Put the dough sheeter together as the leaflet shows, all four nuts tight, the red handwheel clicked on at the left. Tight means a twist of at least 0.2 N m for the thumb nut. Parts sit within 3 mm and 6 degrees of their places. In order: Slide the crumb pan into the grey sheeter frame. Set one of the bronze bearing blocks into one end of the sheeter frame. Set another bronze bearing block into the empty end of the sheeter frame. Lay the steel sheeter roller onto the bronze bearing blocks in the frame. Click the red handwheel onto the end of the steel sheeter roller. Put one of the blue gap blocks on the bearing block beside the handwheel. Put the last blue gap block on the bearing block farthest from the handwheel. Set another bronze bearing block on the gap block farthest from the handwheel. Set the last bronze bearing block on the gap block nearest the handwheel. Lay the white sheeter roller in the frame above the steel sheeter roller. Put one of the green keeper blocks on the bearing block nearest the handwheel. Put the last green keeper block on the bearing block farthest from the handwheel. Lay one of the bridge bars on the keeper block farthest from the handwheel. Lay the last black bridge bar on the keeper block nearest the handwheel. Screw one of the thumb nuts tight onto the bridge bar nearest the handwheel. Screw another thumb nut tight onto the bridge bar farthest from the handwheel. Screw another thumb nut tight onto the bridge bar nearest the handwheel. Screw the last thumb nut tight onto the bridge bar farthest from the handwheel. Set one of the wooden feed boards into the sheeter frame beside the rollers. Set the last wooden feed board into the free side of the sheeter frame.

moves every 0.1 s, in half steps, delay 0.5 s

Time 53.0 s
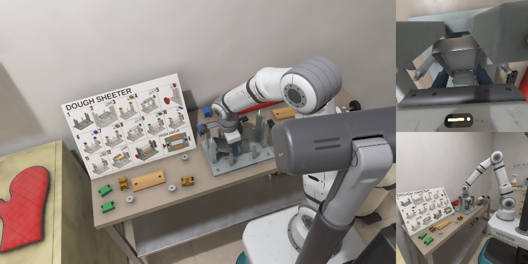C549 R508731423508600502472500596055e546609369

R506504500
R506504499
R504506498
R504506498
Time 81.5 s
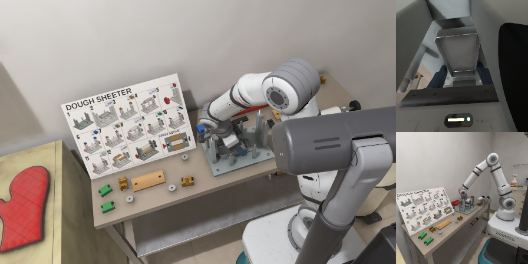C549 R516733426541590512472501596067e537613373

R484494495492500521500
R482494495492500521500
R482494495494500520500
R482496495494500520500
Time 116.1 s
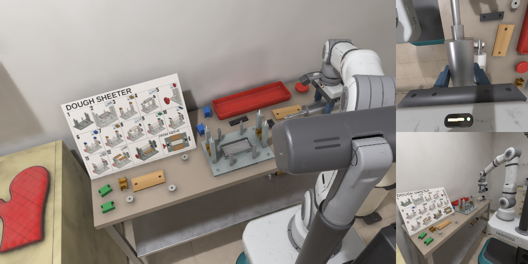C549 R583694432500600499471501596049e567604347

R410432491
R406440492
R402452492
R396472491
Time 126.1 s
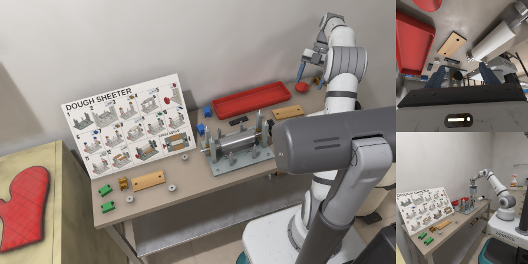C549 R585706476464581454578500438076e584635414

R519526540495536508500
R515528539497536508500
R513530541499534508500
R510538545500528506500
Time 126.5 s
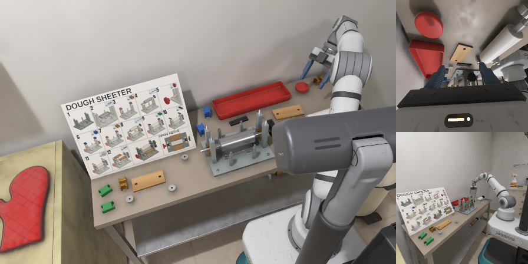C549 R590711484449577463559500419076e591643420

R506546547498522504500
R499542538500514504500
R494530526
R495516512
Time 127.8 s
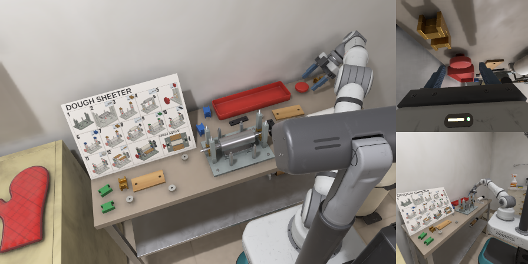C549 R594727503431571485521500402076e601663428

R484516497
R492508497
hold
hold
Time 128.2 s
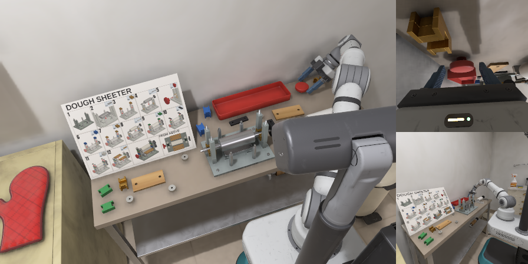C549 R589732503431570485521500402076e599662429

R500500500500500500460
R500500500500500500460
R500500500500500500460
R500500500500500500460
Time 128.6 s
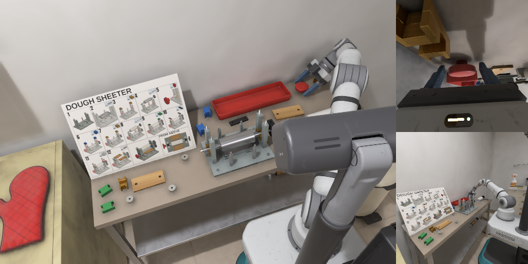C549 R587734503431571485521500402076e598662429

R500500500500500500460
R500500500500500500490
R500500500500500500490
R500500500500500500490
hold
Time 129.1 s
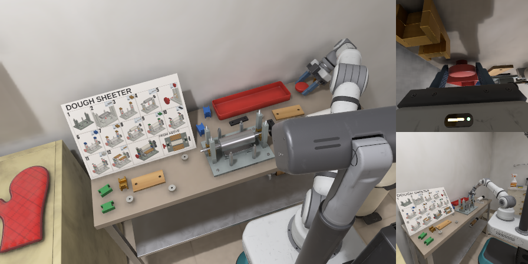C549 R587734503431571485521500402057e598662429

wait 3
R492478501
R478456502500500498500
R449446492500498494500
R424448478503498490500
R415452465506500480500
R413458459506500474500
R413464457506498470500
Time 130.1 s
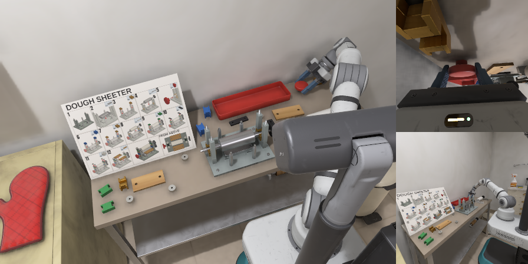C549 R586732503431571485521500402056e597661429

R413468455506498470500
R414468451506498470500
R416470451506498470500
R416472449506498470500
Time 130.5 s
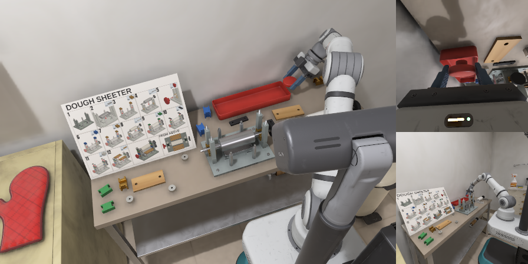C549 R570721497439578487522500402056e587645422

R414472449506498470500
R414474447506498470500
R416476447506498472500
R416476445508500473500
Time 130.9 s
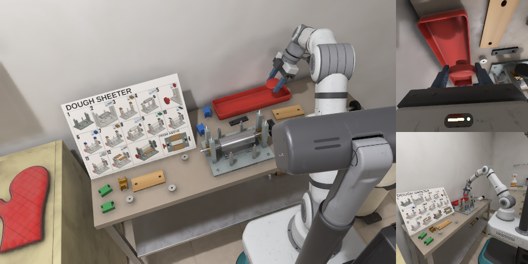C549 R551714487458590490523500403056e572628409

R416478445508500471500
R414480443506498470500
R414480443506498472500
R417482441506498472500
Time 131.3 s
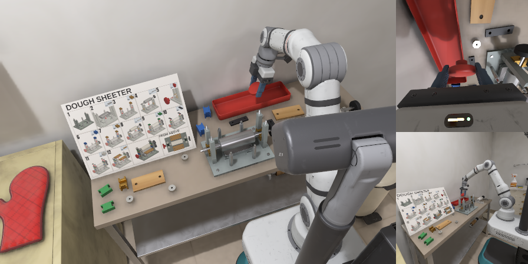C549 R532709476480598495525500403056e559618395

R419484439506500470500
R419488439508500471500
R417490437508498473500
R419492435506498472500
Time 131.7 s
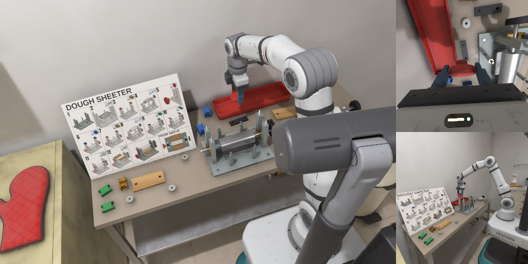C549 R514704463502600501526500403056e550614384

R419496435506500470500
R421502431508500471500
R426508430508498471500
R432516426506498472500
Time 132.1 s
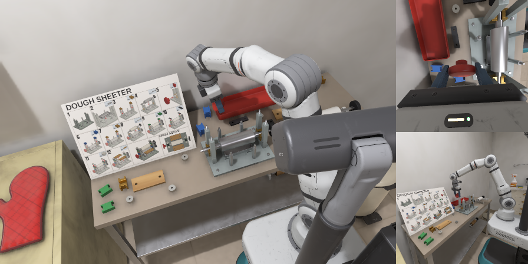C549 R496701450524597507527501404056e539614379

R438528427506498472500
R456548426508498471500
R476566432508500473500
R504578448506500480500
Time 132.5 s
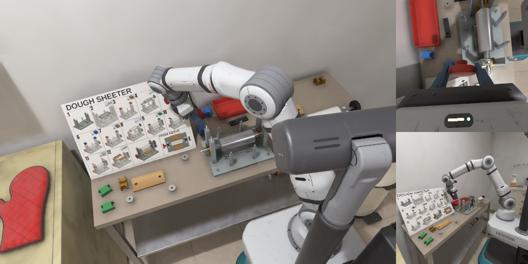C549 R476701433547587514528500404056e521620375

R527578466503500490500
R536558483
R531532495
R518512500
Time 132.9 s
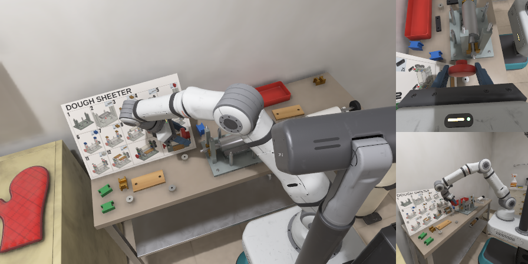C549 R467709419562576519529500404056e509627372

hold
hold
hold
R500498500
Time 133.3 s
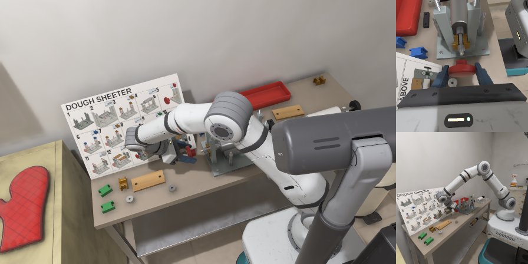C549 R472723413568570521529500404056e503631370

R502496500498500498500
R506494502498502498500
R508496503
R508496503
R508498503
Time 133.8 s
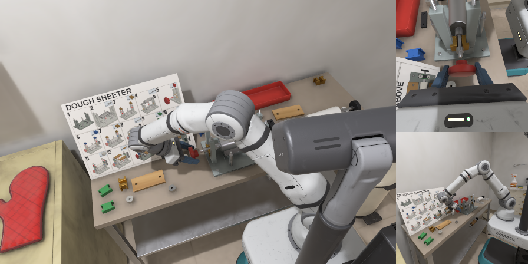C549 R473724413567571521529500404056e504630371

R510500503
R512500503
R512498503
R512498503
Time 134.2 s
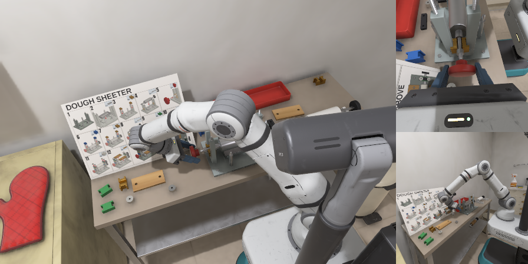C549 R475723413568570519528499404056e505630371

R512498503
R510498503500500498500
R510498503
R512498503
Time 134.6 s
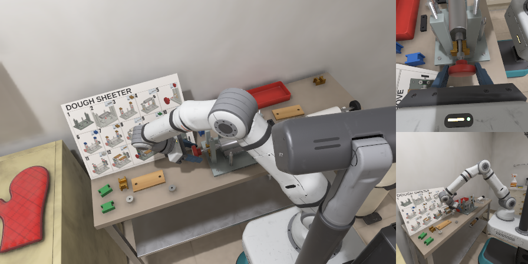C549 R477723414568570519528499404056e506629371

R512498503
R512498503
R502498500500500500500
hold
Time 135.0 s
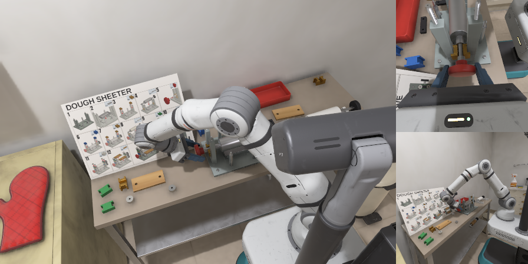C549 R479723415569570519528499404056e507628371

R502498500500502498500
hold
hold
R502498498
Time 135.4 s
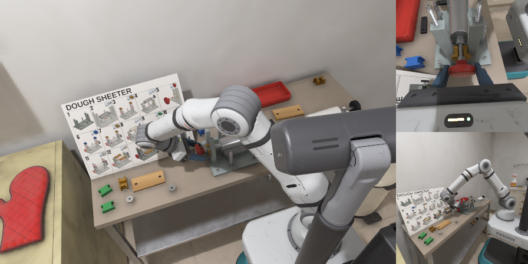C549 R479723415568571520529499404056e508627371

hold
R500498498
R496496498
R492496495
R490498495
R492498495
hold
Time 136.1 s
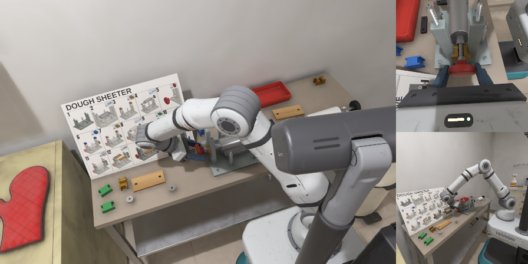C549 R479723415568571520529499404056e508628371

hold
R496498498
R500498498
R502498500
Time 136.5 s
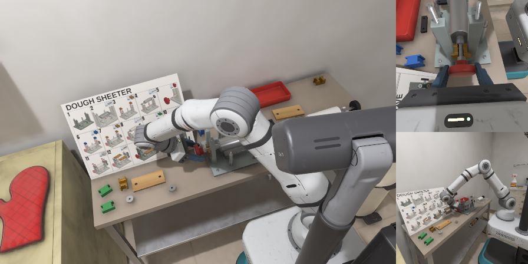C549 R478723415568570520529499404056e507628371

R504496500
R506498500
hold
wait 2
R500498498500502500518
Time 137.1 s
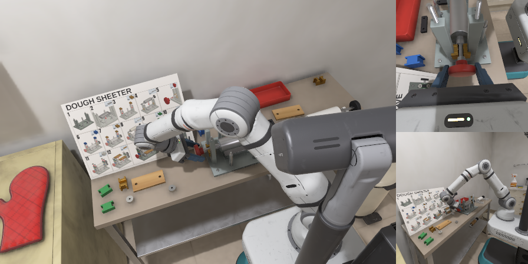C549 R478723415568570520529499404056e507628371

hold
hold
R500498500
R500500502500502500500
R500500500
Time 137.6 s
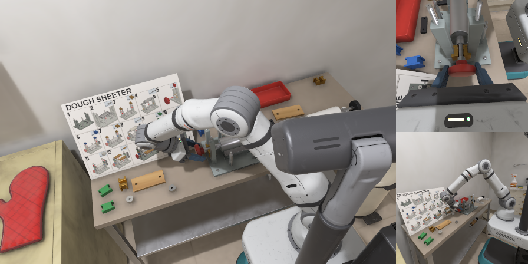C549 R479723415568570520529499404056e507628371

R490490497
R475472492
R467448485500496502500
R475424482498490504500
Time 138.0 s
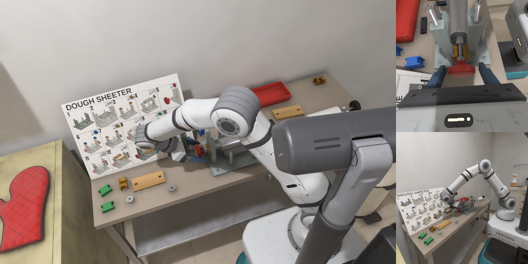C549 R479723415568570520529499404074e507628371

R489414485497484510500
R498422496495474514500
R505432512493468515464
R514438529491468515500
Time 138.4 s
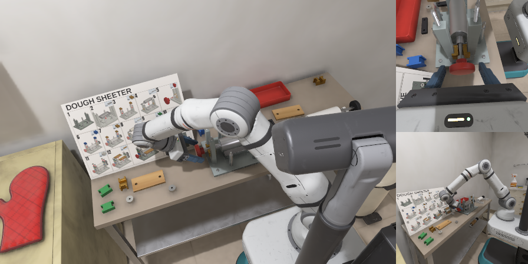C549 R475719414568570519528499404074e507627370

R518448544491468515500
R522462554491466515500
R523476562489466515500
R525486566489466513500
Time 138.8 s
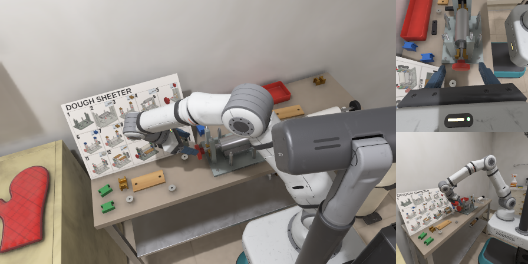C549 R473704411561575526540499408074e515620365

R522496568489468513500
R522504568487468513500
R520512568485466511500
R519516566485466511500
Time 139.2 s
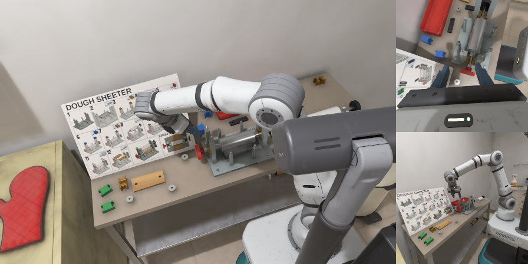C549 R477692422541585534565499424048e532612362

R517522564485466509500
R517526564483466509500
R515532561483466507500
R513534561483466507500
